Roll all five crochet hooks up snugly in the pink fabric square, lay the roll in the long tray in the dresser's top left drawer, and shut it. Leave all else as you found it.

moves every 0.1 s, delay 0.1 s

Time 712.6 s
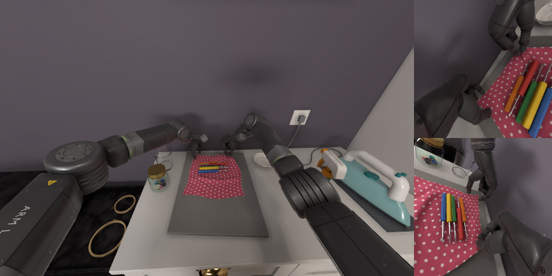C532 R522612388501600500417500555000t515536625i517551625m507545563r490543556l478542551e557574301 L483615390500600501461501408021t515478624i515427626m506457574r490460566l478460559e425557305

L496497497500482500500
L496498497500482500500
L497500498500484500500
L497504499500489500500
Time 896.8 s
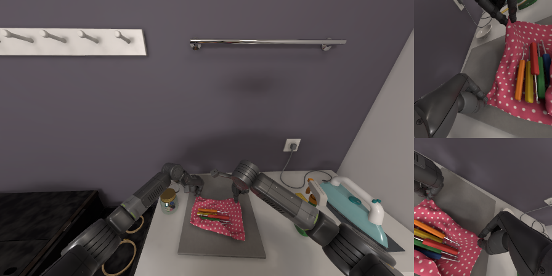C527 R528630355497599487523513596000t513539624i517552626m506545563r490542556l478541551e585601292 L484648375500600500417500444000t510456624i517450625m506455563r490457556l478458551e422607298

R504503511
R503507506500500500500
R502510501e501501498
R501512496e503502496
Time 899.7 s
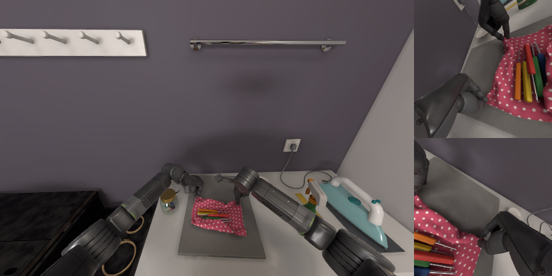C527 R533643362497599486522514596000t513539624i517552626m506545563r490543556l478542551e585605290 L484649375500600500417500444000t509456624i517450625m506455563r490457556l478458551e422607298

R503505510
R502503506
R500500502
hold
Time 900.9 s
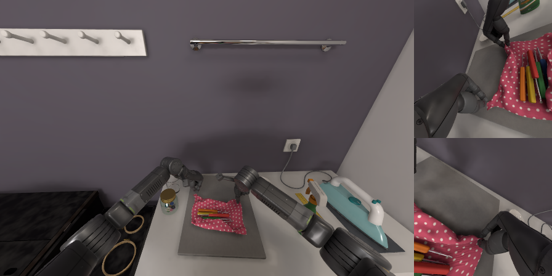C527 R534643365497599486523514596000t513539624i517552626m506545563r490543556l478542551e584604290 L483640377500600500417500444000t509456624i517450625m506455563r490457556l478458551e422604299

R498484486 L497485505m500501505r500502505l501502504
R498486484 L498490503t506494498i501506498m500501505
R497488483 Lt505496499i501504499
R497491481 Lm500500502l500500501
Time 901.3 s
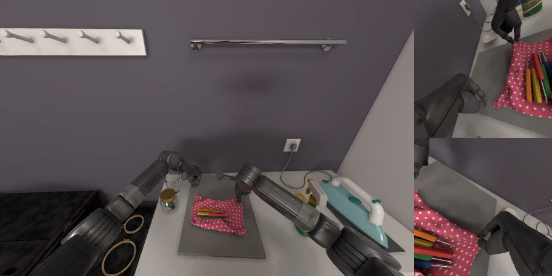C527 R533638360497599487522514596000t513539624i517552626m506545563r490543556l478542551e587602290 L482635379500600500417500444000t511457624i517449626m506456567r490459560l479460554e422600301

R498494481 Lt504498499i500503499r500500501l500500501
R498497480 Li500502499m500500502r500500502l500500502
R498500480
R498503480 Lt503499500i500498501m500500502r500500502l501500502
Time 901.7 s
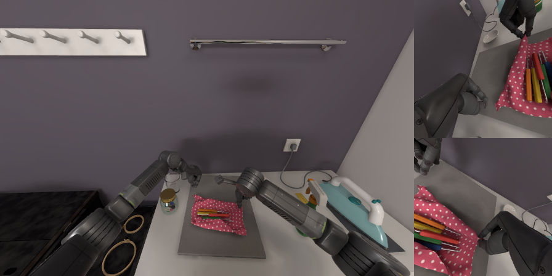C527 R532635351497599487522514596000t513539624i517552626m506545563r490543556l478542551e589604288 L481635379500600500417500444000t511459624i517451625m506456570r490459562l478460556e422600301

R499506480 Lt504499500m500500503r500501502
R499508482 Li500497501r500501502l501501502
R499510483 Lt503496499i501500500
R499510485 Lt503495498i501502499m500500499l500500499
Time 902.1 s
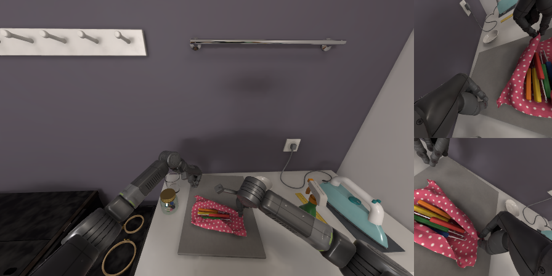C527 R531639343497599487522514596000t513539624i517552626m506545563r490543556l478542551e592607284 L481635379500600500417500444000t512460624i518449626m506456573r490460565l479461559e422600302

R500511487 Lm500500498r500499498
R500506492 Lt502499499i499499500
Lt502498499m500501500r500499500l500500501
R499499499 Li500498500m500500501r500500501l500500501
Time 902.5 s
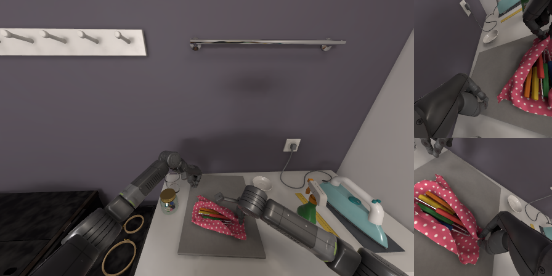C527 R531642339497599486522514596000t513539624i517552626m506545563r490543556l478542551e593609281 L481635379500600500417500444000t512461624i518451625m506456571r490459563l479461557e422600302

Lt502495499i500499500
Ll500500499
Lm500500499r500500499
L499499499t502497499i500498500
Li500497501m499500500l501500500
Lm500500501r500500501
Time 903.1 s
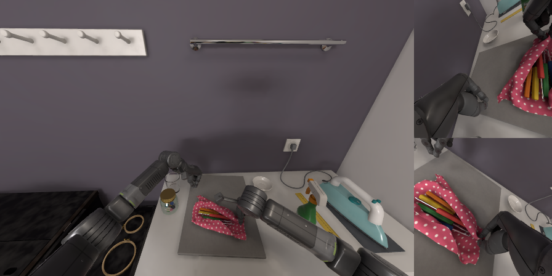C527 R531642339497599486522514596000t513539624i517552626m506545563r490543556l478542551e593609281 L481635379500600500417500444000t511460624i518451625m506456572r490459564l478461557e422600302

Li500498500
Lt503495499i501501499m500500499r500500499
L500498499m500500497r500500498l500499499
Lt502497499i500499500m500500498
Lt502498499i500497500
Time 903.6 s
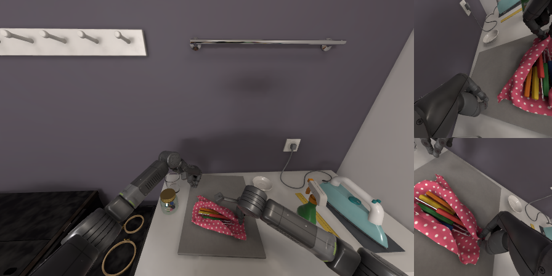C527 R531642339497599486522514596000t513539624i517552626m506545563r490543556l478542551e593609281 L481635379500600500417500444000t512460624i519451625m506456571r490459563l479460557e422600302

Lm500500501r500500501l500501501
Lt502496499i500498500
Li500499500l500501500
Lr500500499l500500499
Li500498500m500500499
Lt502497499
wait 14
Li500497500
Lt501497498
hold
Li500498500m500500499r499500499l500499499
R500497501 L500498494i501497500
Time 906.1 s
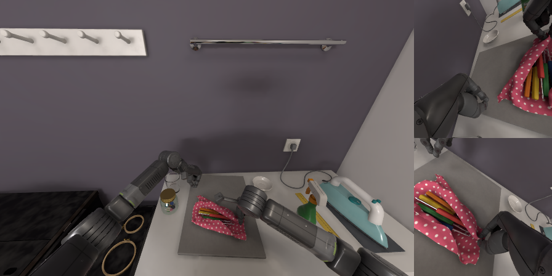C527 R531642339497599486522514596000t513539624i517552626m506545563r490543556l478542551e593609281 L481635379500600500417500444000t512460623i519451625m506456570r491459562l478461557e422600302

R500492505 L501496481500498500500t501505501i500491502m500500501r500500501l501500501
R500487509 L502495468500497500500t501516501i498479502m500500504r500500502l501501503e478510487
R500485512 L503493460500496500500t501522501i498473502m500500505r500501503
R500486513 L503492457500496500500t501516500i498480499r500500502l500500502
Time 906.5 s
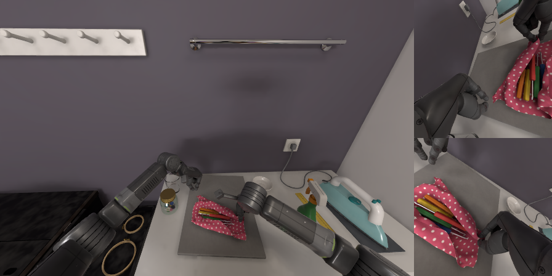C527 R531641340497599486522514596000t513539624i517552626m506545563r490543556l478542551e592608283 L482634374500600500418500443000t512463623i519448626m506456570r490460562l479460557e417603298

R501488514e497490510 L506494456500495499500i498491499r500500502
R501490515 L509495458500494499500t501501500i498499499l500500501
R501491516 L514497462500494499500
R500492516 L519499466501493498500t501499500
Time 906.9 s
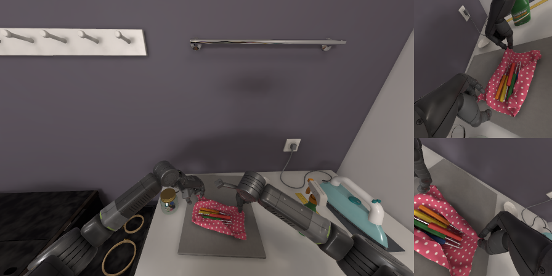C527 R531635348497599486522514596000t513539624i517552626m506545563r490543556l478542551e591604287 L485632354501600501423501436026t513482623i516425626m506456574r490460566l479461559e409608291

R500493515 L523502467502491497500t501499500i500501499
R500493512 L524502470502491497500t501499501
R500496506 L524503475502492498500t501499501i500501500
L524503481502493499500
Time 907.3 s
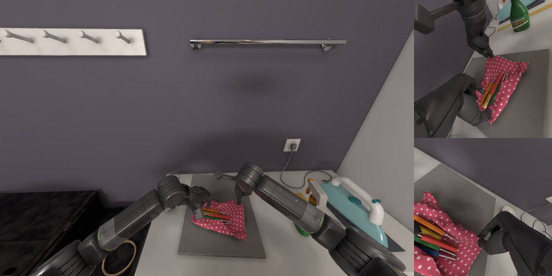C527 R531632354497599486522514596000t513539624i517552626m506545563r490543556l478542551e588602290 L494632340504600504431506427024t514481624i516427625m506456574r490460566l479461560e410614287

L524504486502494499500t500498500i499501500
L523504491502495498500
L522505493501496499500t500499500
L518504495501497499500
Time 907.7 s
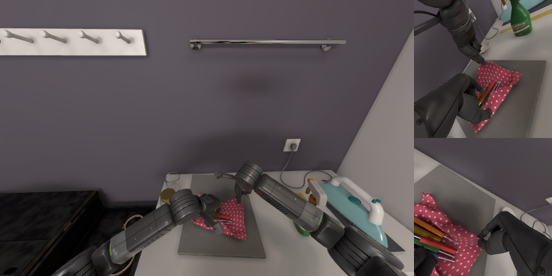C527 R531632355497599486522514596000t513539624i517552626m506545563r490543556l478542551e588601290 L504634334506600507439509422022t515479624i515427625m506456574r490460566l479461560e418619286

L509501497501498499500
R500498499 L502500498
hold
hold
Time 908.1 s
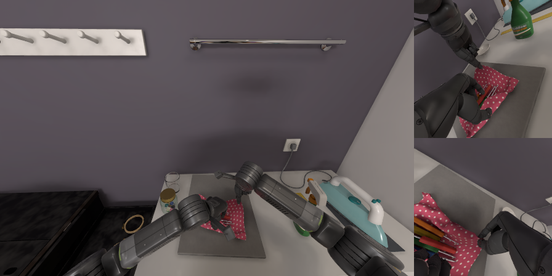C527 R531632355497599486522514596000t513539624i517552626m506545563r490543556l478542551e587601290 L509636333507599508442511419022t515479624i515427625m506456574r490460566l479461560e422621286

hold
hold
L499499500
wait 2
L501505500
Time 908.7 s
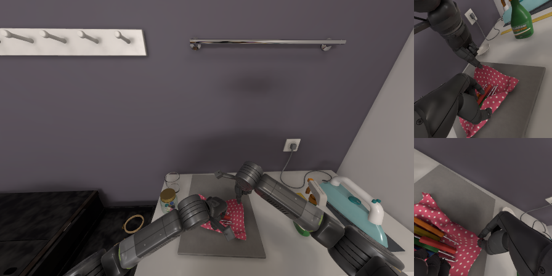C527 R531632355497599486522514596000t513539624i517552626m506545563r490543556l478542551e588601290 L509636333507599508442511420022t515479624i515427625m506456574r490460566l479461560e422621286

L502511501
L502514500500500501500
L502513500
L502513501
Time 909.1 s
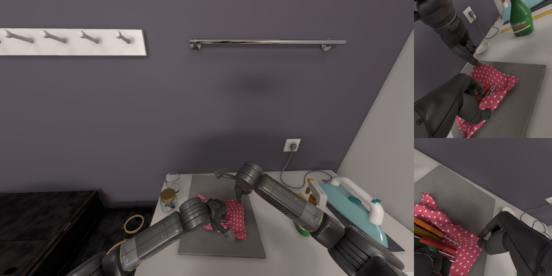C527 R531632355497599486522514596000t513539624i517552626m506545563r490543556l478542551e588601290 L509639334506599508442511420022t515479624i515427625m506456574r490460566l479461560e423622285

L502511501
L501506500
hold
hold
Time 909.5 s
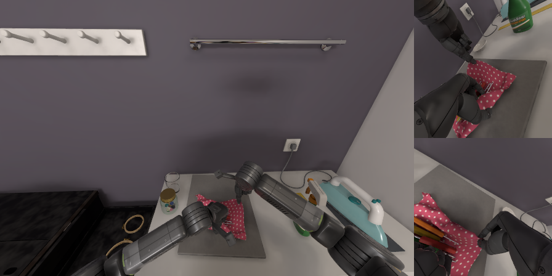C527 R531632355497599486522514596000t513539624i517552626m506545563r490543556l478542551e588601290 L510645334506599508441510420022t515479624i515427625m506456574r490460566l479461560e423624283

L499499499t500497500i500503500
Lt500495500i500505500
Lt500495500i500505500
Lt500495500i500505500
Lt500496500i500505500
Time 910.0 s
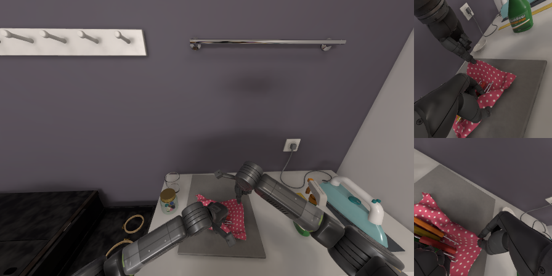C527 R531632355497599486522514596000t513539624i517552626m506545563r490543556l478542551e588601290 L510645335506599508441510420016t515474624i515431625m506456574r490460566l479461560e423624283

Lt500496500i500505500
L499499498t500496500i500505500
L498499497t500496500i500506500
L498499497t500495500i501506500
